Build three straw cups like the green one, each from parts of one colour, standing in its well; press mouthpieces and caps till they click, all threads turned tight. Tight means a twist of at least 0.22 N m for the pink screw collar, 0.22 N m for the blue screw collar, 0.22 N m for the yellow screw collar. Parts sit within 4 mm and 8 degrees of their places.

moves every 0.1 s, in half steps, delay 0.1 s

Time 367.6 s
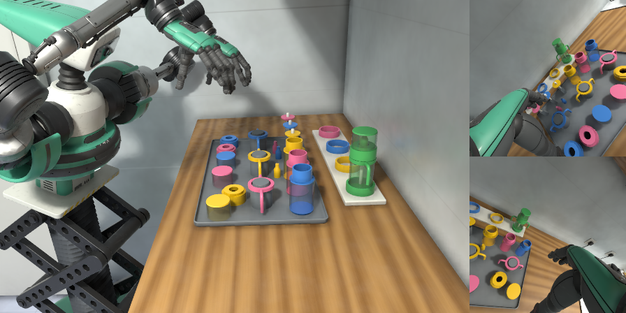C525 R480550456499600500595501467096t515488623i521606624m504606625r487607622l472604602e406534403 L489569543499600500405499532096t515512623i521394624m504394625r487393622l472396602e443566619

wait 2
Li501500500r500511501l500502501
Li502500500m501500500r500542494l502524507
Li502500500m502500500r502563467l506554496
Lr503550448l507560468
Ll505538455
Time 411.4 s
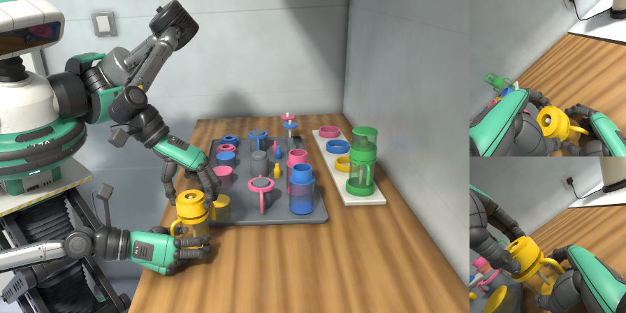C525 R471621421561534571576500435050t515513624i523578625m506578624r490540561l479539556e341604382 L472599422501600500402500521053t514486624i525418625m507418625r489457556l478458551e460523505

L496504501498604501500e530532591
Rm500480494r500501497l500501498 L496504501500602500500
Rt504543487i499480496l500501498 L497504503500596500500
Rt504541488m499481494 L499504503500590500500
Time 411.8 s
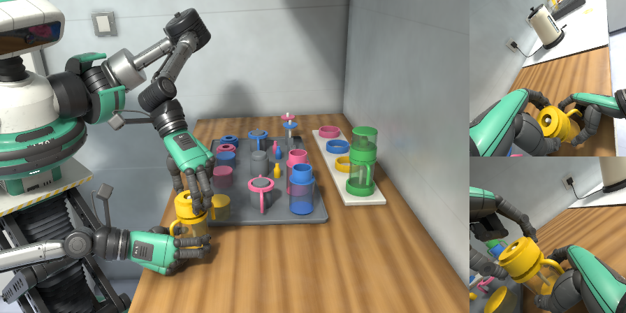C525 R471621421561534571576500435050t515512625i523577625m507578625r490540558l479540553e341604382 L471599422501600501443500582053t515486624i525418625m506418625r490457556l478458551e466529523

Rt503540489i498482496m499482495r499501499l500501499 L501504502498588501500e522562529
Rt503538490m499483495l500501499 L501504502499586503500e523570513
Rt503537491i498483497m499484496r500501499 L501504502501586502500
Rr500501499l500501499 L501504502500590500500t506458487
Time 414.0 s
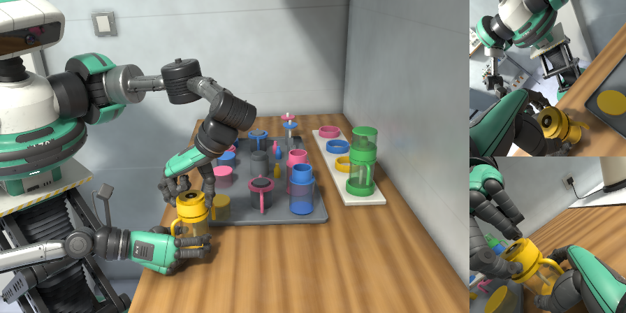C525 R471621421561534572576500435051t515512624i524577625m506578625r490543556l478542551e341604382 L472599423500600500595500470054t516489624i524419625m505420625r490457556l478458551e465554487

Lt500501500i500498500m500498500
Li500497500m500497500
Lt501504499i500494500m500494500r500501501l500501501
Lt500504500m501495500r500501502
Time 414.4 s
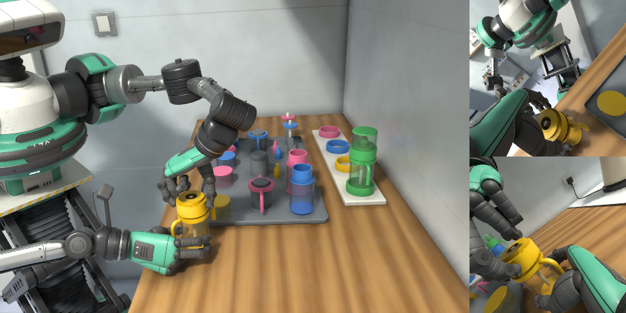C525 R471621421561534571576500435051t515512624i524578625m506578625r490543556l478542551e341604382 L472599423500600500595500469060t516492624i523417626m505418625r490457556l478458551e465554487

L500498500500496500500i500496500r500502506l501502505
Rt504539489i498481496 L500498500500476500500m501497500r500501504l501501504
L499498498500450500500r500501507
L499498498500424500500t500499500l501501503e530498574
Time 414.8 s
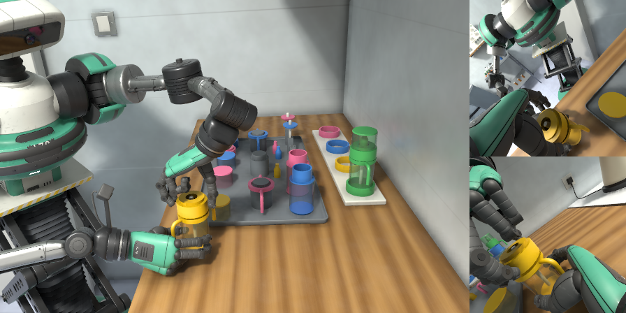C525 R471621421561534571576500435051t515512624i524578625m506578625r490543556l478542551e341604382 L472599423500600500597500476069t516496624i523412626m506412625r490459561l478460555e466554489

L500496500500408500500r500501503
L500496500498400501500r500500502l501501502e528490607
L500498500498398501500l500500502
L500498500498398501500
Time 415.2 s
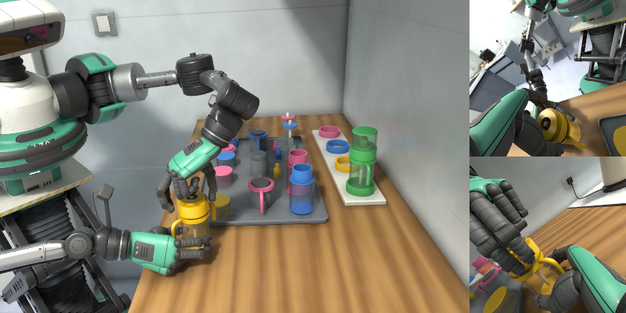C525 R471621421561534571576500435051t516512624i523578625m506578625r490543556l478542551e341604382 L472599422501600501592499539069t516496624i523411626m506411625r490460565l479462558e472553507

L500498500498398501500e502476590
L500496500498400501500
Re502500499 L498496501498402501500e489456558
L498498501498408501500e483442537
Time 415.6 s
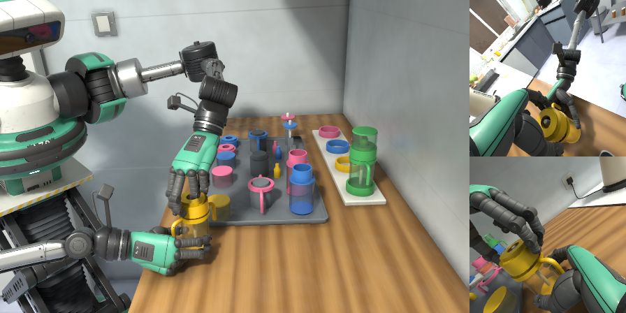C525 R471621421561534571576500435051t516512624i523578625m506578625r490543556l478542551e341604382 L472599423500600501541499591069t516496624i523411626m506411625r490460566l478461559e473548525

L498498501498414501500
L497498499500416500500
Rt502539489 L497502499500416500500e493478485
L500500500500412500500
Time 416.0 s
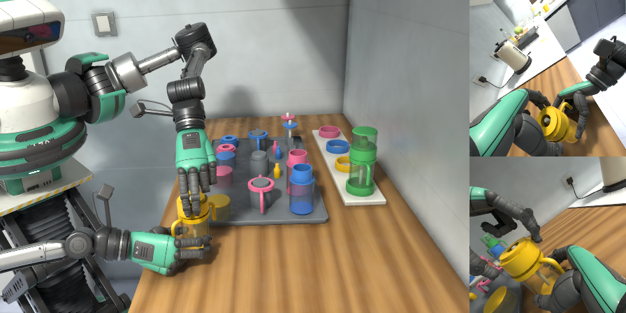C525 R471621421561534571576500435051t516512624i523578625m506578625r490543556l478542551e341604382 L472599423500600500476500597069t516496624i523411626m506411625r490460566l478461559e469537530

L500500500501406502500
L499496498500400500500
L499500498502398499500
L499500498502398499500e476474405
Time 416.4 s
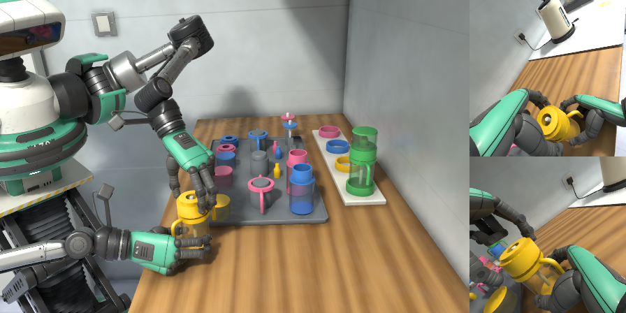C525 R471621421561534571576500435051t515512624i523578625m506578625r490543556l478542551e341604382 L472599423499600500420500560069t516496624i523411626m506411625r490460566l478461559e468532520

L499502498503398501500
L498502501503396501500e469492405
Rt503538490i499482496 L498502501503396501500e464496409
L498500501503398501500
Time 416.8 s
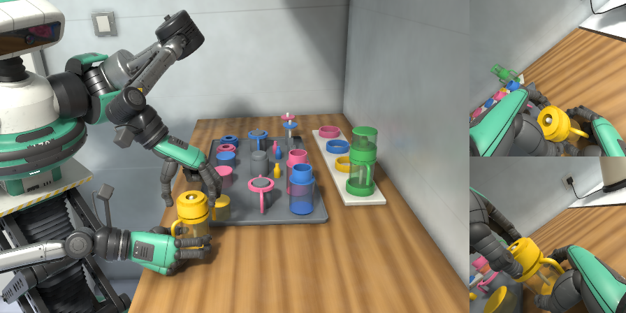C525 R471621421561534571576500435051t515512624i523578625m506578625r490543556l478542551e341604382 L472599423500600499401500489069t516496624i523411626m506411625r490460566l478461559e462528501

L497500499503398501500e469518424
L497502499501398502500
L498502501501400502500
L498502501501404502500t499497500i500503500m500503500
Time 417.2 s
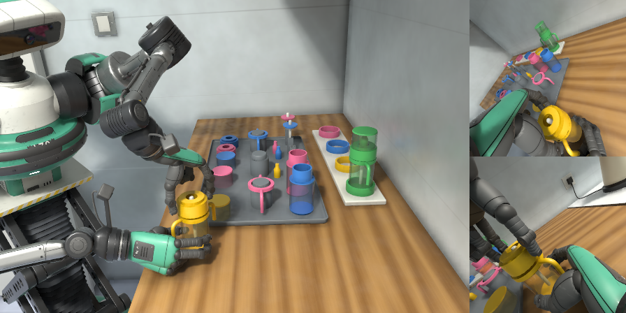C525 R471621421561534571576500435051t515512624i524578625m506578625r490543556l478542551e341604382 L472598422500600500436500423069t516496624i523411626m506411625r490460566l478461559e456532485

L500500500500418500500t500493500i500502500r500500499e486528463
L502500499500438500500t500482499i500508500m500508499r500500497l501499498e485514473
L502498499500466500500t500496500i500504500m500504500r500501500l501500500
L501500502t500503500i500508500m500505500r500500501l500500501
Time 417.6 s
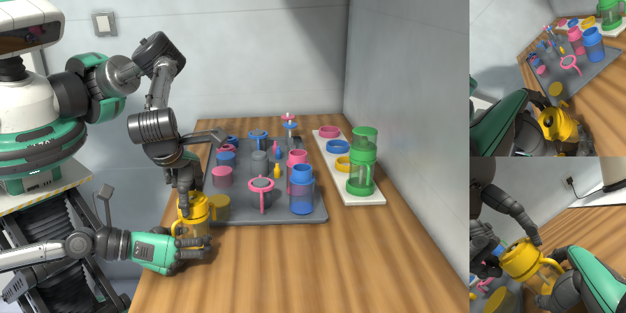C525 R471621421561534571576500435051t515512624i524578625m506578625r490543556l478542551e341604382 L472598422500600500491500400058t515488624i523415626m506415625r490459565l479461559e453538477

Lt501504500i500499500m500505500
Lm500505500
Lm500505500
Lt501486499i500507499m500505499r500500499l501500499
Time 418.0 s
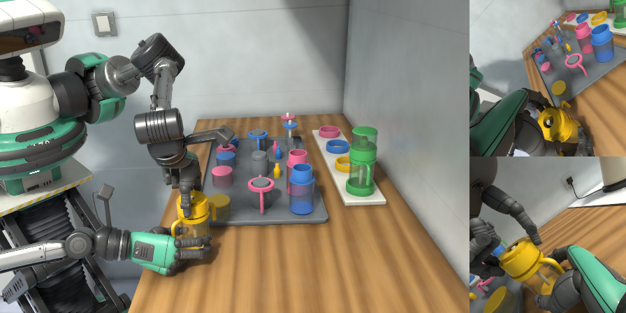C525 R471621421561534571576500435051t515512624i524578625m506578625r490543556l478542551e341604382 L472598422500600500496500400058t514492624i524416626m506421625r490460566l478461560e453538477

Lt502470495i499516498m500512497r500500497l501500497
Lt504456489i498522497m500519494
Li498520497m500520494r500500497l501500497
L500502500500506500500t504457488i498523496m499523493r500500497l501499497
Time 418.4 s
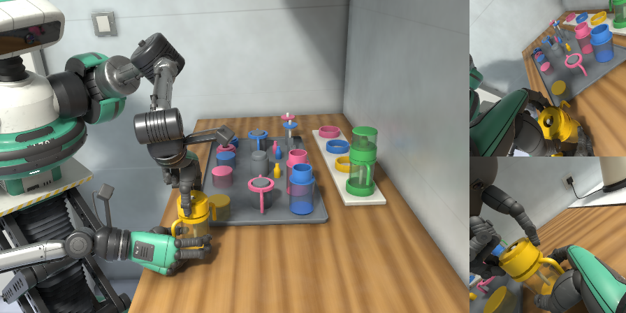C525 R471621421561534571576500435051t515512624i524578625m506578625r490543556l478542551e341604382 L472598422500600500496500400053t515488624i524419625m506421625r490460564l479461557e453538477

L500506500500528500500t504457487
L502510499500552500500r500500497l500500498e502480514
L502510499500578500500l500500498e504466526
L502508499500594500500r500499497l500500498e511462541
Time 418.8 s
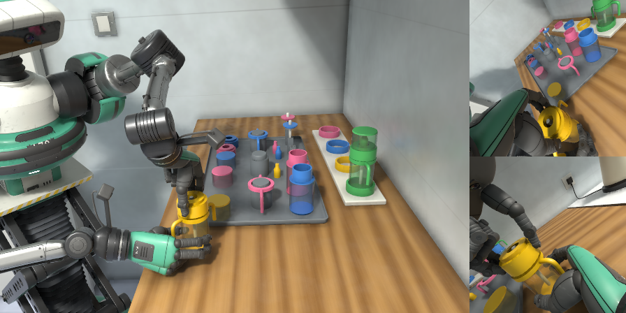C525 R471621421561534571576500435051t515512624i524578625m506578625r490543556l478542551e341604382 L472599422500600500476500403052t514487624i523419625m505422625r490460561l479460554e453536478

L501508497500602500500e517464551
Rt502539489i498480496m500482495 L499508498500604500500t504458488m501522493r500499498l500499499e520466561
L497508499500604500500t504460488i499522496m501521493r500499498l500499499e523474566
Rt502540489m500481495 L497508497500604500500t503461489i499521496e528484575
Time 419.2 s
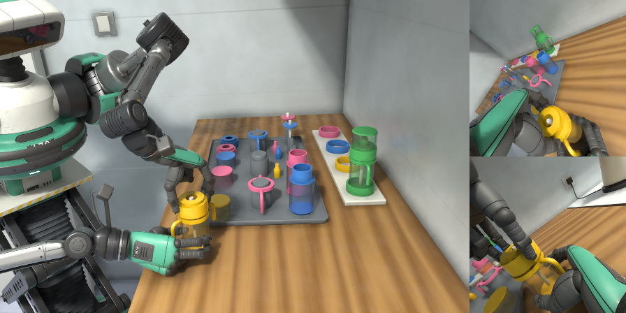C525 R471621421561534571576500435051t515513624i524578625m506578625r490543556l478542551e341604382 L472599422500600500418500442052t514487624i523419625m505422625r490459558l479460552e456528489

L497508497500604500500t503462490i498520497m500520494r500499499l500499499e528490581
L496508499500604500500t504463491r499499499e530500587
L496508499501602502500t505464491i498519497m500519494e532512593
L496508501499602503500t505465492m500519495r500499499e530524593
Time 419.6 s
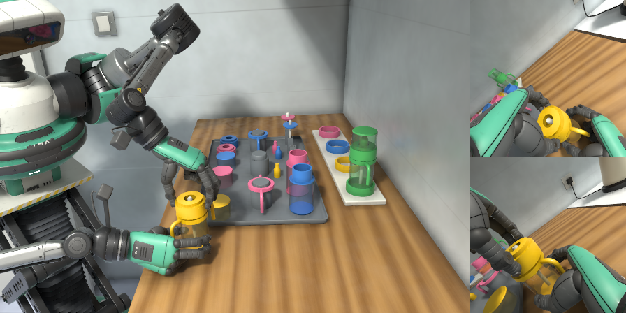C525 R471621421561534571576500435051t515513624i524578625m507578625r490543556l478542551e341604382 L472599422501600500401501514052t513487624i524419625m506421625r490458556l478459551e462525506

L496508501499604503500e527534590
L496508501500602500500t505463491i498520497m500520495e523540579
L497508503500596500500m500520494e518540562
Rt504539489i498481496m499482495 L497506503501590502500t505462490m500521494
